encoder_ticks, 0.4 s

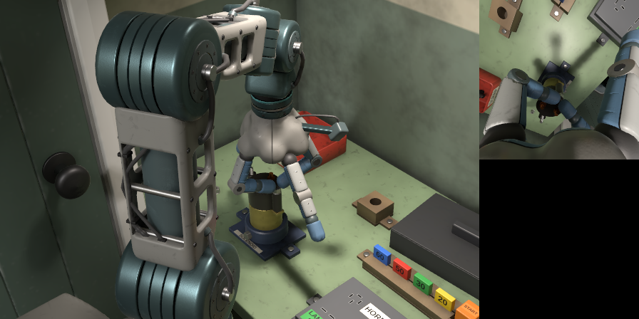R joints 17 -47 -1 120 0 61 -139, 481 98 105, 0 0 -100, -98 20 0, 4, tips 0 -11 128, 124 0 138, 0 12 128, -124 0 138. Torso joints 538. Camera -18 -542 767, 45 67 -59, 80 -60 -7
2242,1518,2036,3410,2053,2743,464,4,0,-11,128,124,0,138,0,12,128,-124,0,138,538

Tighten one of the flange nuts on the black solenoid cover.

2197,1580,2020,3433,2054,2740,821,0,0,-10,126,121,0,141,0,9,125,-120,0,142,538
